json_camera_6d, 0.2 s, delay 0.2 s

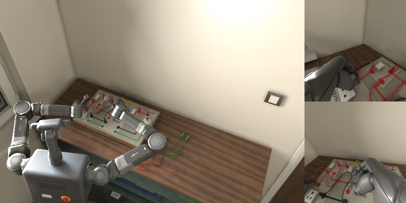R -253 33 1812, -56 26 79, 50 -65 57, 11, tips 15 28 124, 15 65 125, 6 43 74, -10 40 66, -22 40 59. L -457 34 1931, 36 21 91, 75 51 -41, 0, tips 17 -36 124, 17 -55 125, 6 -44 69, -10 -41 61, -21 -40 55. Base. Camera 2364, 2 -68 -74
{"right": {"position": [-0.253, 0.033, 1.812], "rotation": [-0.660, -0.716, -0.226, 0.504, -0.646, 0.573], "gripper": 0.011, "thumb": [0.015, 0.028, 0.124], "index": [0.015, 0.065, 0.125], "middle": [0.006, 0.043, 0.074], "ring": [-0.010, 0.040, 0.066], "little": [-0.022, 0.040, 0.059]}, "left": {"position": [-0.457, 0.034, 1.931], "rotation": [0.553, -0.833, -0.024, 0.754, 0.512, -0.412], "gripper": 0.000, "thumb": [0.017, -0.036, 0.124], "index": [0.017, -0.055, 0.125], "middle": [0.006, -0.044, 0.069], "ring": [-0.010, -0.041, 0.061], "little": [-0.021, -0.040, 0.055]}, "base": [0.000, 0.000, 0.000]}

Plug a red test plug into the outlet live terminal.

{"right": {"position": [-0.253, 0.032, 1.813], "rotation": [-0.661, -0.716, -0.225, 0.504, -0.645, 0.574], "gripper": 0.011, "thumb": [0.015, 0.028, 0.124], "index": [0.015, 0.065, 0.125], "middle": [0.006, 0.043, 0.074], "ring": [-0.010, 0.040, 0.066], "little": [-0.021, 0.040, 0.059]}, "left": {"position": [-0.458, 0.044, 1.941], "rotation": [0.644, -0.762, -0.073, 0.642, 0.590, -0.490], "gripper": 0.000, "thumb": [0.016, -0.042, 0.123], "index": [0.017, -0.050, 0.124], "middle": [0.006, -0.044, 0.069], "ring": [-0.010, -0.041, 0.061], "little": [-0.021, -0.040, 0.055]}, "base": [0.000, 0.000, 0.000]}
